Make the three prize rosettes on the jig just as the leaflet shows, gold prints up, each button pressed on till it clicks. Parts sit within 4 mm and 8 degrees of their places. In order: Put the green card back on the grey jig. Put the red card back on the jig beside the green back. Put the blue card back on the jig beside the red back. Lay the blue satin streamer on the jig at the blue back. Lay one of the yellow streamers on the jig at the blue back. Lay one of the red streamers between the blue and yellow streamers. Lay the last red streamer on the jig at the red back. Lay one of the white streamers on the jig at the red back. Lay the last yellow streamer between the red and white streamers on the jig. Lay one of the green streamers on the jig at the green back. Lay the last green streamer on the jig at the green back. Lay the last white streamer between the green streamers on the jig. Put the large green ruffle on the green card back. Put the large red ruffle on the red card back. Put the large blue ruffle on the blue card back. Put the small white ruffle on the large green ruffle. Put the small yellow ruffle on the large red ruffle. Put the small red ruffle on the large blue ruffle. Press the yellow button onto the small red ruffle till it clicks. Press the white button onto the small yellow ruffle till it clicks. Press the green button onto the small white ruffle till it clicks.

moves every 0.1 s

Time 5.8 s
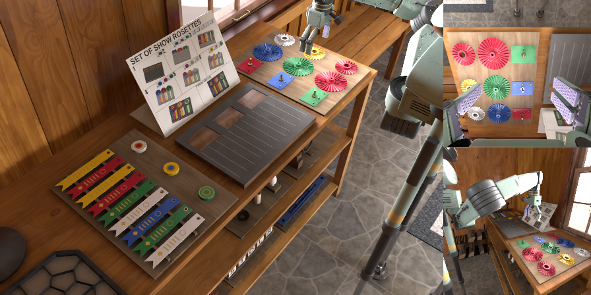C546 R586729598500600500434500424120e671692579

hold
R499500499
R494500496498502503500
R486500490495504506500e501500500
R478499482492507510500e501499499
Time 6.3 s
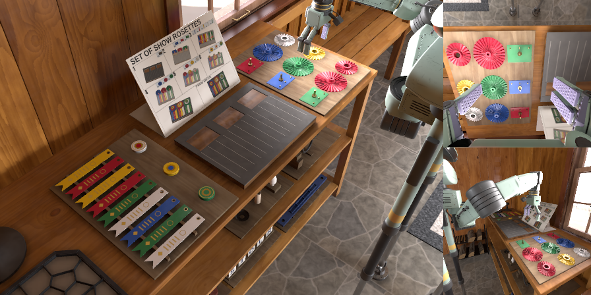C546 R583729596496600497433495426120e671692579

R470496474488510514500e502500499
R461491467483514518500e503502500
R456484463478517520500e502501500
R452475459472521520500e503502500
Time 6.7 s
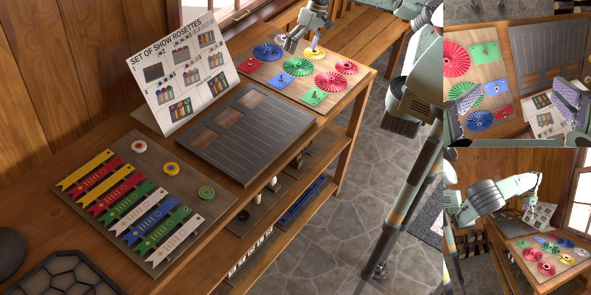C546 R568725584472594479425465444120e671692579

R449464457466524520500e504502499
R449453460461526519500e503503500
R451443466456528518500e504504500
R455434475451530515500e505504500
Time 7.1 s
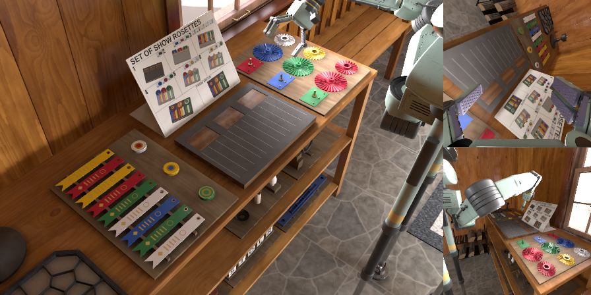C546 R547708567438563454429430501120e671692579

R460430488447529513500e505504500
R467431501446527510500e505504500
R472435514444526508500e504505501
R479442524445523506500e503505501
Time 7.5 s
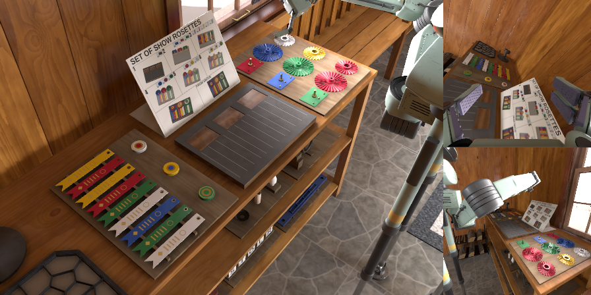C546 R533680566413517454452451573120e673692578

R484452532448520504500
R489464536452518503500
R493474535457515503500
R496482532463513502500
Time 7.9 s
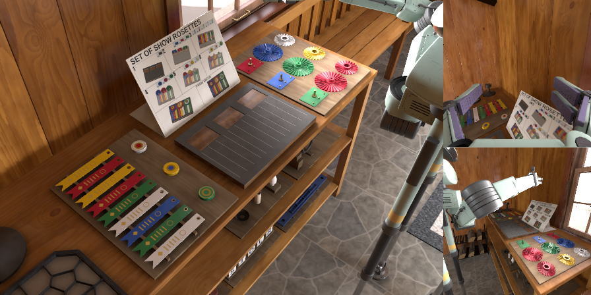C546 R528664579403489477476510597120e674693578

R498489527471510502500
R499494519480507501500
R500498512488504501500
R500499505495502500500
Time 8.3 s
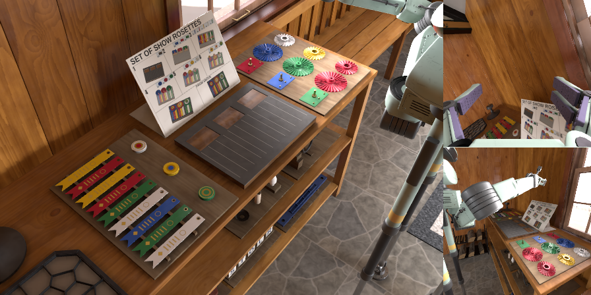C546 R527661588402482492486540591120e674694579

hold
hold
hold
R500500501
R500499502497501501500
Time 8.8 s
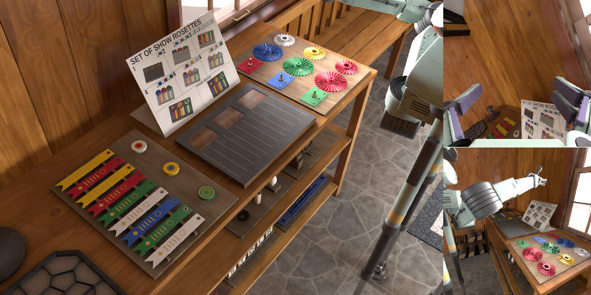C546 R527661588402482493486541590120e674694578

R501497506491502501500
R502494510485504501500
R503492516478506502500
R504493521471507503500
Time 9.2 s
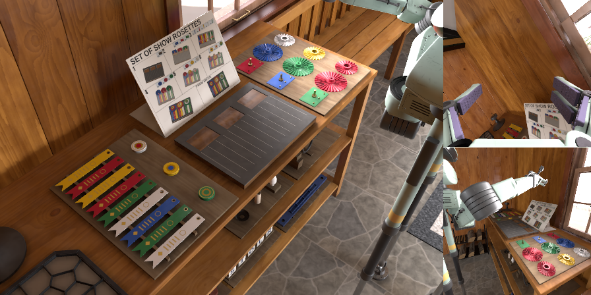C546 R528659592402480502490558581120e675694578

R506498527465508504500
R508504532459510504500
R510514537454512503500
R512528540449515502500e502501499
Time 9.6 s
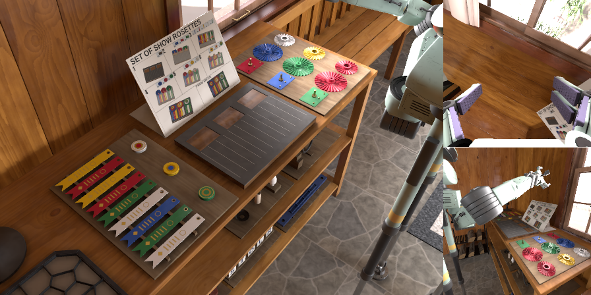C546 R531661605405483527494592538120e675697579

R515543541445517501500e502501499
R519557537443520499500
R523569528443522497500
R529578516443524495500
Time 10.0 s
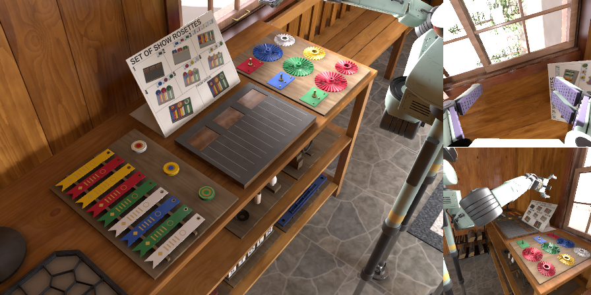C546 R539682620416516553493592462120e676698579

R534582503444526493500
R539578490448527490500
R544573477451528487500
R548566467455527485500e499499500
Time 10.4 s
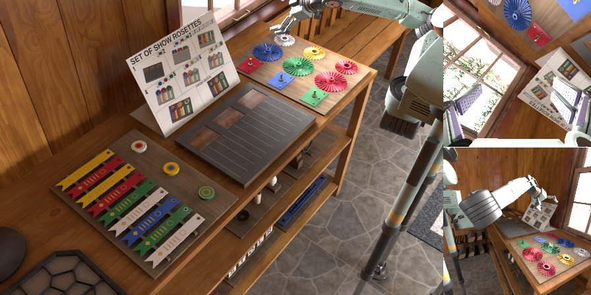C546 R554715617442565549475543413120e677699579

R550556460460526483500e499501501
R549545458465524481500e498501502
R546533459471521481500e497499501
R542522462476517481500e497499501
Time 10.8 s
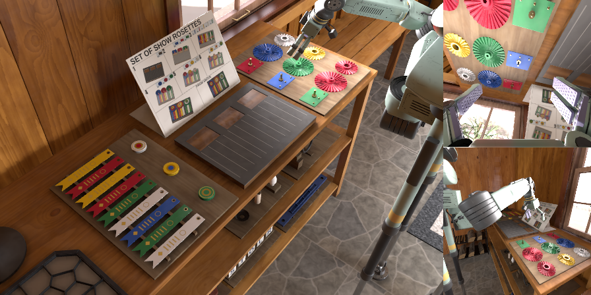C546 R574734600473594523450507414120e678700580

R538514466480514482500e497499501
R531508473485511485500e497499501
R524505480489508488500e498499501
R516503487493505492500e498500501
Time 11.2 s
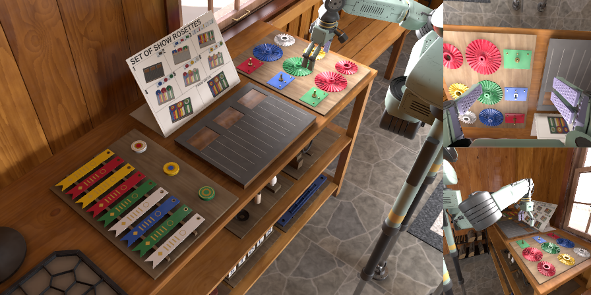C546 R588739588496600503437500423120e678700580

R507501494496503496500
R502500498499501498500
hold
hold
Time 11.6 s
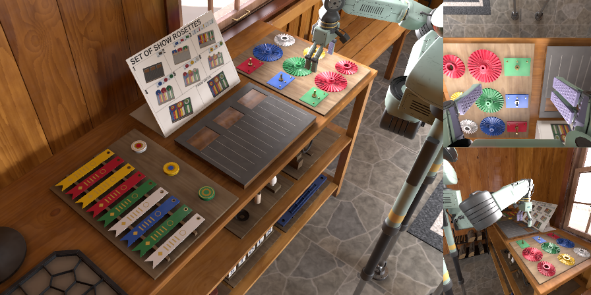C546 R590739586500600500435500424120e677700580

R499513501500500500460
R499528501500500500460
R499542500499500500460
R500546500500500501460e506522504
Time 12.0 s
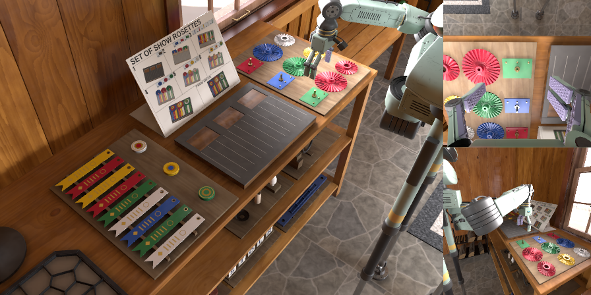C546 R590749586500600500435500424107e678705581

R500541500500500501460e506517502
R500529500500499500460
R500515500500500500460
R500505500500500500460
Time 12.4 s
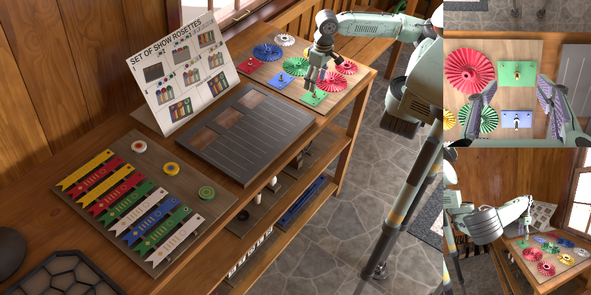C546 R589762586500600500435500424071e679711582

R501500500500500500460
R500500500
hold
hold
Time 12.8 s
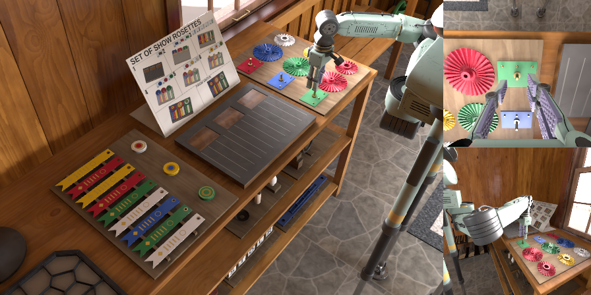C546 R590762586500600500435500424034e679711582

hold
hold
R501506500
R502512500
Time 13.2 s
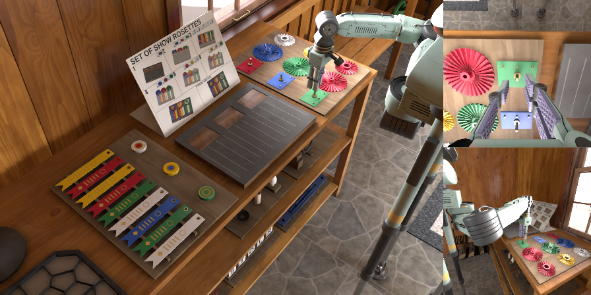C546 R590763586500600500435500424031e679711582

R502516499501501500500
R501516499
R501516499500500501500
R500516500
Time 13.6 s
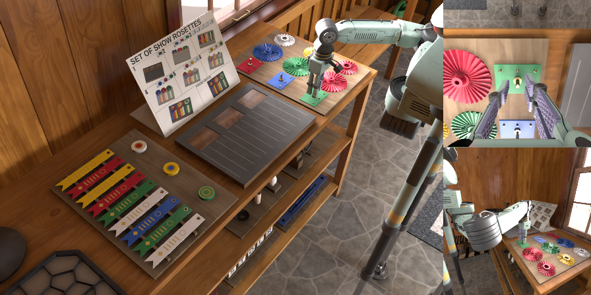C546 R590770586499600500435500424031e681715583

R500514500
R500512500e501502500
R500507500e499500500
hold
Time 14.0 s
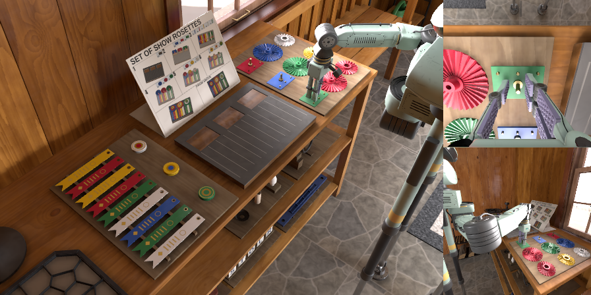C546 R590774586499600500435500424031e681717583

hold
hold
R500501500
hold
hold
R500500500
R500499500500500500481
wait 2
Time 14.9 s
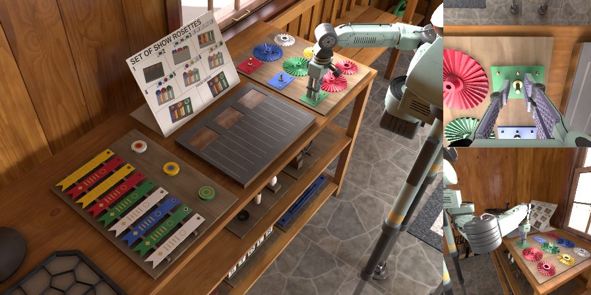C546 R590774586499600500435500424023e681717583

hold
hold
hold
hold
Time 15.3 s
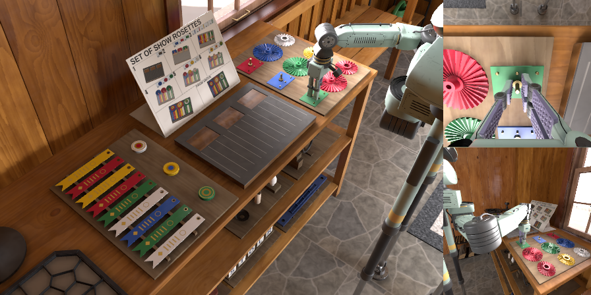C546 R590774586499600500435500424016e681717583

hold
R500486500
R499472500
R491462499
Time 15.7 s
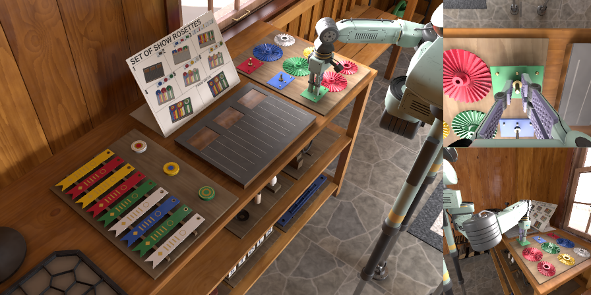C546 R590767586499600500435500424016e681715583

R479460498e476475505
R464471497
R452485495
R446496495
